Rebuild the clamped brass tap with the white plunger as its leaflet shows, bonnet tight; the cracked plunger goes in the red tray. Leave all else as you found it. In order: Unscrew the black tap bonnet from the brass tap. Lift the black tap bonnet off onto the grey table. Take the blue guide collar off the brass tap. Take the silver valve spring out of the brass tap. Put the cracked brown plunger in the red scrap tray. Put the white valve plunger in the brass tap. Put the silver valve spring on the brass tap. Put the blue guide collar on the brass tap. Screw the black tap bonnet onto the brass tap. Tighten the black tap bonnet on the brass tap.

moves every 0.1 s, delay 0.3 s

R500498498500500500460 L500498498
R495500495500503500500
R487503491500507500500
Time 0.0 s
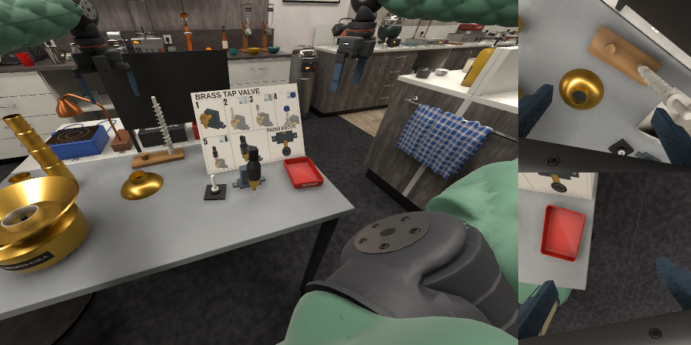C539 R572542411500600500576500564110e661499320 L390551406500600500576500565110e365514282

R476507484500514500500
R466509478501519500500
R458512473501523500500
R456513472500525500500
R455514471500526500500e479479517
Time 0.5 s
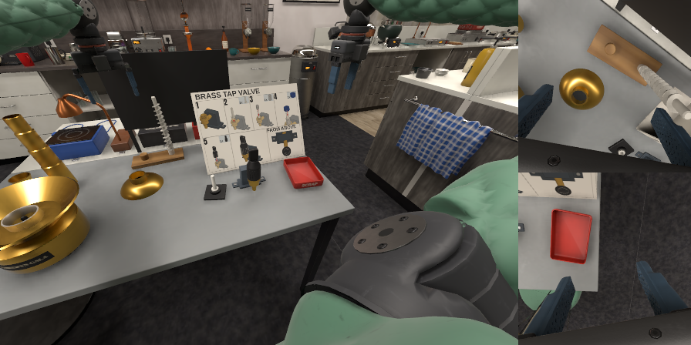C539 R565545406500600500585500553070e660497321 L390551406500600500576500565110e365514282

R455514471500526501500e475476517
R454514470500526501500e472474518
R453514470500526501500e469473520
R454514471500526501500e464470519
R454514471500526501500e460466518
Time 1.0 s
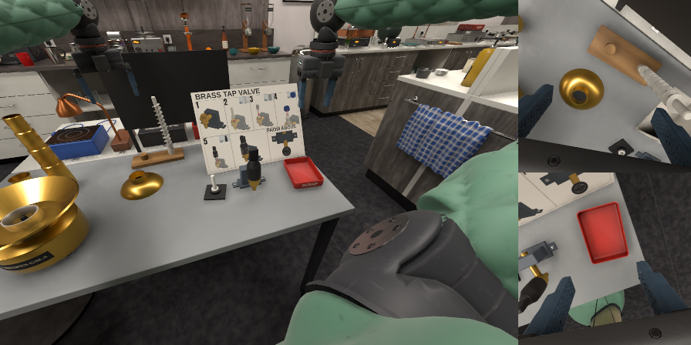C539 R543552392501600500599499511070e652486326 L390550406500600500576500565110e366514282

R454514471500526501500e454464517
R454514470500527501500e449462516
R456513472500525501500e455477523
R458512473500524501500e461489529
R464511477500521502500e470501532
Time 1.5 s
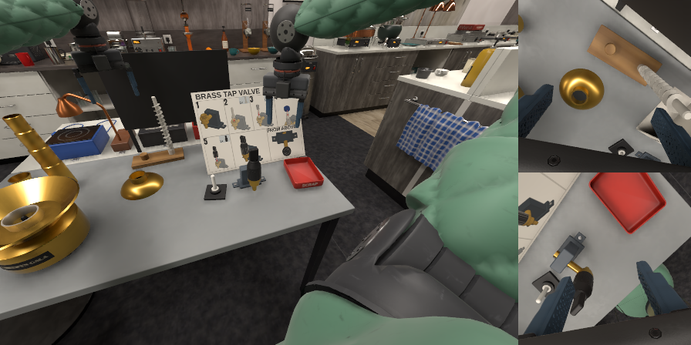C539 R520560378501600500594499465070e633468331 L390550406500600500576500565110e366514282

R473508483500515501500e476502526
R485503490500508501500e483501516
R493500494500504501500e489499509
hold
hold
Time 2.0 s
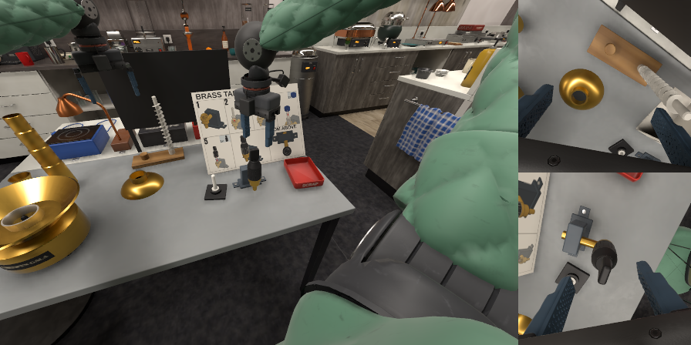C539 R502566367501600500576499435070e616461341 L391550406500600500576500565110e366514282

hold
hold
R500498499
R500497498
hold
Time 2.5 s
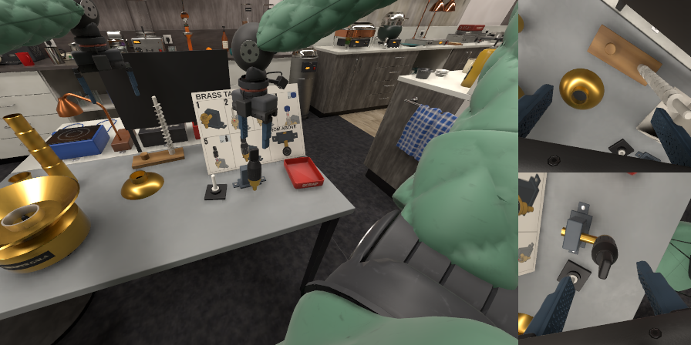C539 R502567367500600500575500434070e615460341 L391550406500600500576500565110e366514282

R500497498
hold
hold
R499508497500501500488e496511517
R498520496500503500500e496519527
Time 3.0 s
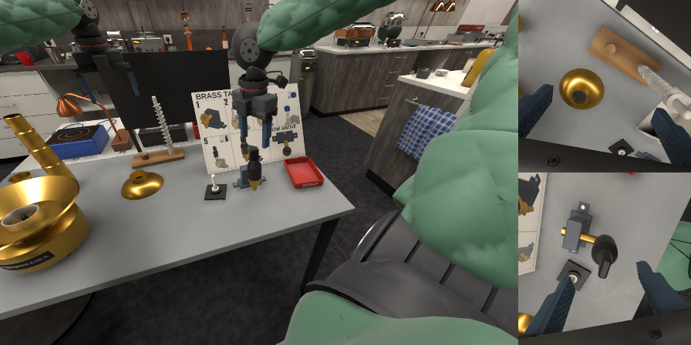C539 R502566367500600500575500434070e615460341 L390550406500600500576500565110e366514282

R499533498500505500500e489517529 L500499499
R500539499500507500500
R500537498500506500500
R500532497500505500500
R500523498
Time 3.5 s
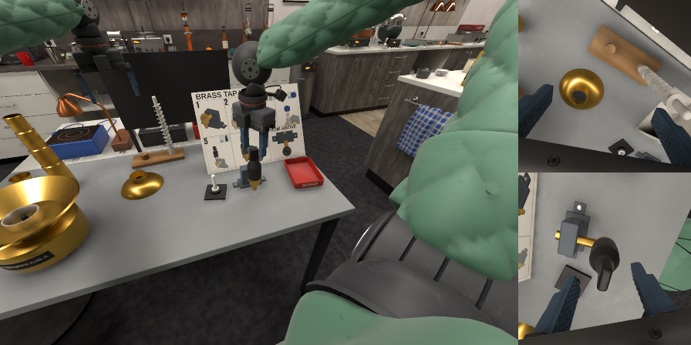C539 R501576366500600500572500430058e614465348 L391551406500600500576500565110e366514282

R500516498
R500508499
hold
hold
hold
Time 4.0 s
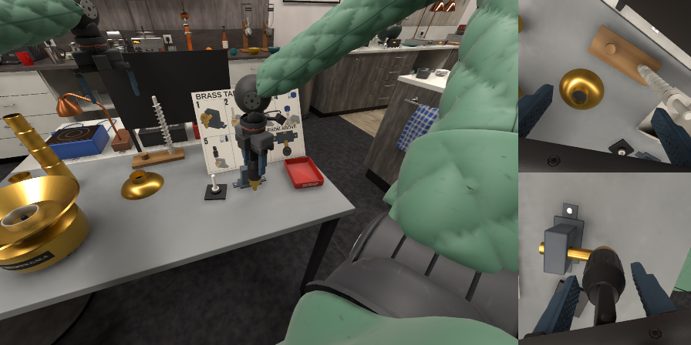C539 R501590366500600499567499426058e607466354 L391550406500600500576500565110e366514282

hold
R500498499500500500460
R501498499500501500460
R501499498500501500460
R500499498501500500460
R500499498500499500490
R500499498500500500490
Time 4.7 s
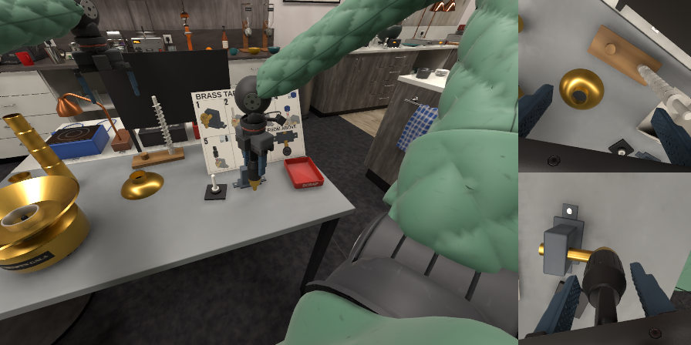C539 R501590366500600499567499426045e607466354 L391551406500600500576500565110e366514282

R500499498500496500490
R500499498500475500500
R500499498500452500500
R500499498500440500500
R500498498500437500500
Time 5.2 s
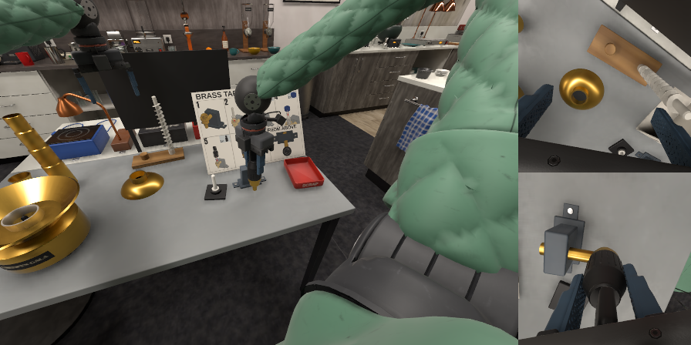C539 R501590366500600500570500429042e607466354 L391550406500600500576500565110e366514282

R500498498500439500500
R500499498499439500500
R500498498499440500500
R500498498499440500500
R500498498499441500500
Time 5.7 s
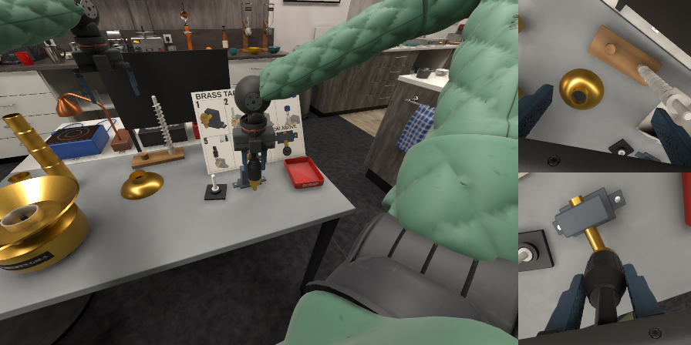C539 R501590366500600501597500524042e615481361 L391550406500600500576500565110e366514282

R500498498500441500500
R500498498500440500500
R500498498499440500500
R500498498500441500500
R500498498500443500500e500517509
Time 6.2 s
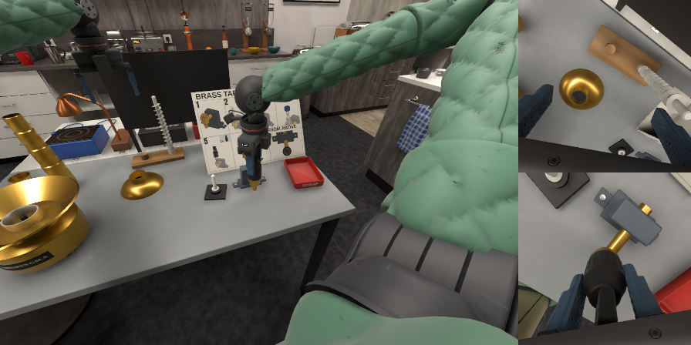C539 R501590366500600501525499597042e621494367 L391550406500600500576500565110e366514282

R500498498500443500500
R500499498500443500500
R500499498500443499500e498512508
R500498498500442500500
R500498498500442500500
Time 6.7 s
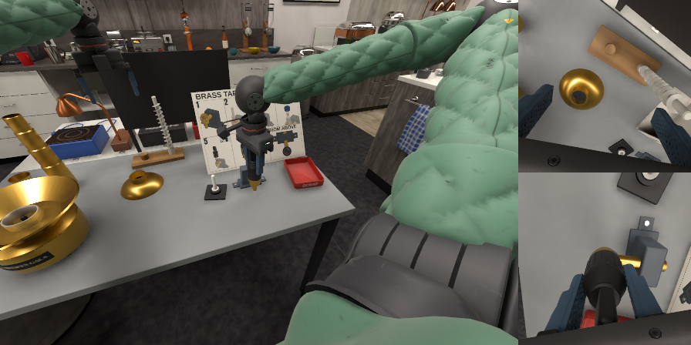C539 R501590366500600500430499571042e623503370 L391551405500600500576500565110e366514282

R500498498500443500500
R500499498500443500500e497509506
R500499498500442500500
R500498498500443500500e497508505
R500498498500456500514
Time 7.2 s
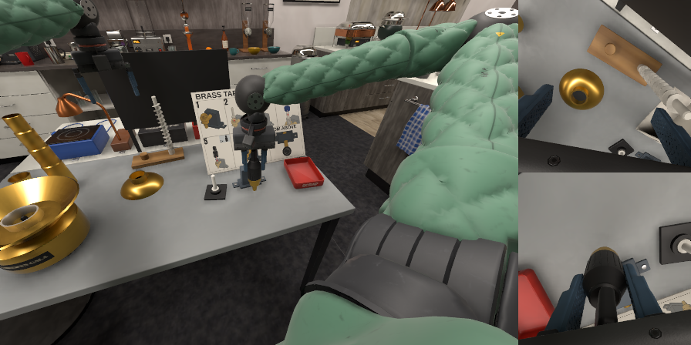C539 R501590366500600500403500477042e624508371 L390551405500600500576500565110e366514282

R500499498500476500500
hold
hold
R500498499500513500500
R500498499500534500500e495496501
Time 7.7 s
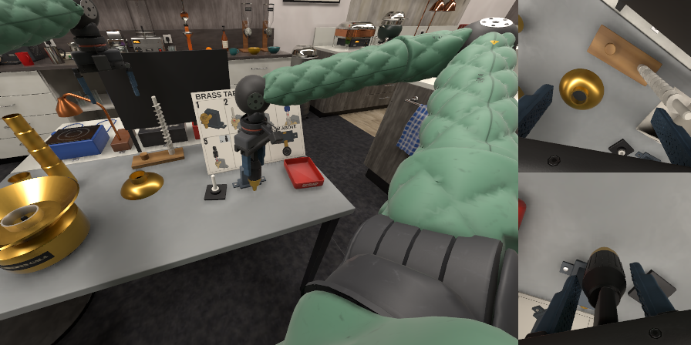C539 R501590366500600500442500418056e625512373 L390551406500600500576500565110e366514282

R500498499500550500500
R500498498500557500500
R500498498500557499500e494490501
R500498499500557499500
R500499499500557500500
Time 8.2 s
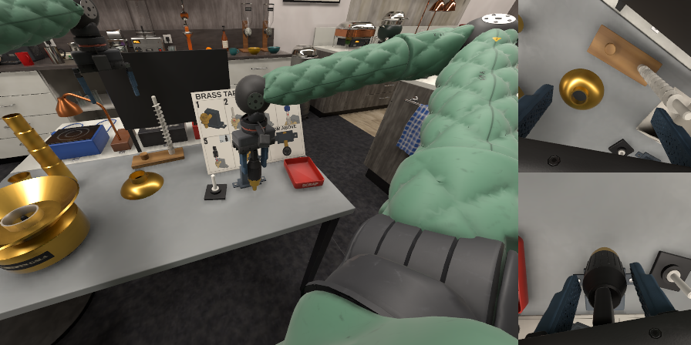C539 R501590366499600500410499457056e625511372 L390551406500600500576500565110e366514282

R500499499501558500500
R500498499500557500500e493488499
R500498499500558500500
R500498499500557500500
R500498498500558500500e491486498
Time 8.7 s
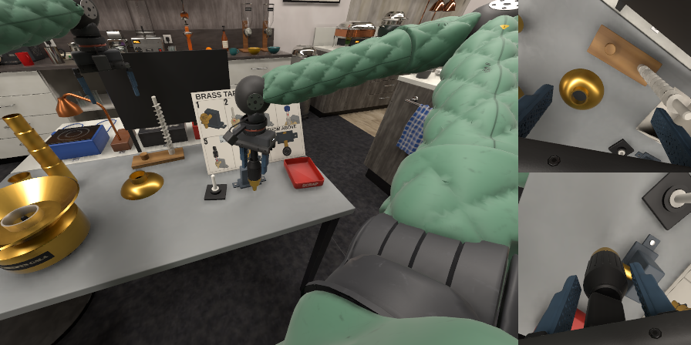C539 R501590366500600500416500554056e624505371 L390551406500600500576500565110e366514282

R500498498500559500500
R500499498500559500500
R500498499500560500500e489481497
R500498499500559499500
R500498499500560500500
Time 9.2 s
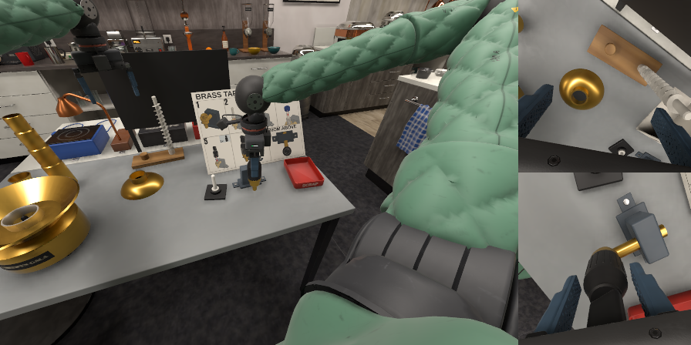C539 R501590366499600500504500600056e622498368 L390551406500600500576500565110e366514282

R500498499500561500500
R500499498500559500500e487480495
R500498499500560500500
R500498499500559500500
R500498499500560500500
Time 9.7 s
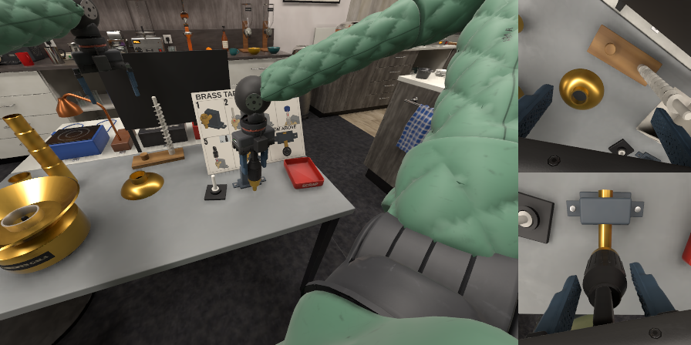C539 R501590366500600500590500544056e618487364 L390551406500600500576500565110e366514282

R500499498500561500500
R500499498500557500500
R500498499501537500500
hold
R501498499500503500500
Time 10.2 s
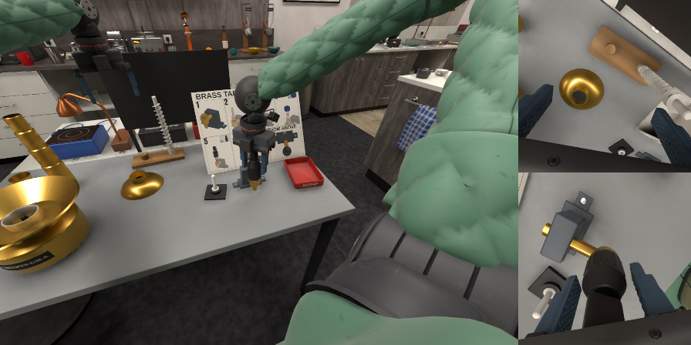C539 R501590366500600500582500443056e611472358 L390551406500600500576500565110e366514282

hold
hold
hold
hold
R500499498
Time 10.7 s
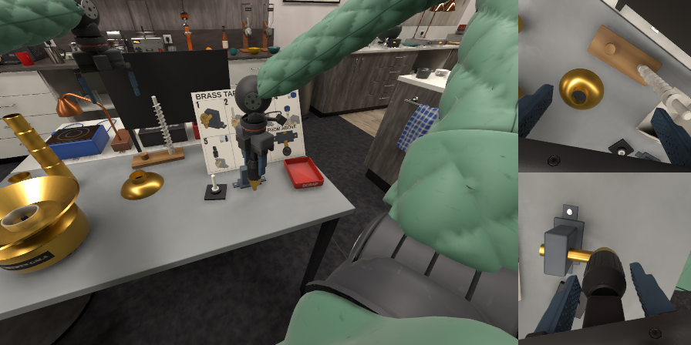C539 R501590366500600500566500425056e608467354 L391551406500600500576500565110e366514282

R500499498
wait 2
R500498498500499500460
R500498498500499500460
R500498498500500500460
hold
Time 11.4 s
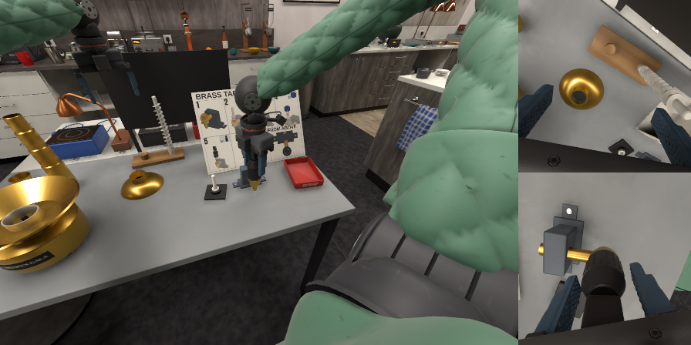C539 R501590366500600500567500425056e608467355 L391551406500600500576500565110e366514282

R501499498500500500460
R501499498500500500490
R501499498500487500490
R501499498500463500490
R501499498500445500500
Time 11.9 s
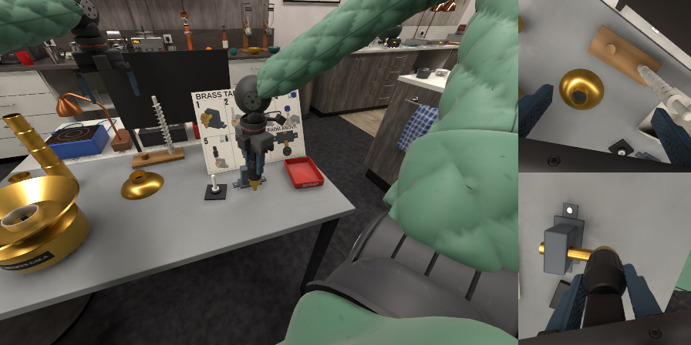C539 R501590366500600500567500426041e608467354 L391551406500600500576500565110e366514282

R500498498500439500500
R500498498500440500500
R500498498500440500500
R500498498500440500500
R500498498500439500500
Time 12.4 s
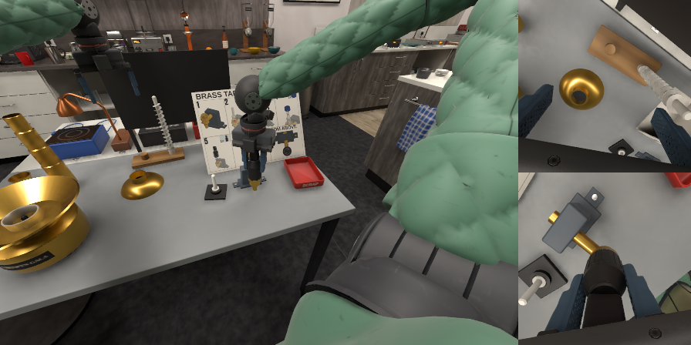C539 R501590366500600500598500482041e614478360 L391551406500600500576500565110e366514282

R499498498500440500500
R499498498500440500500
R499498498500441501500
R499498498500439500500
R499498497499440500500
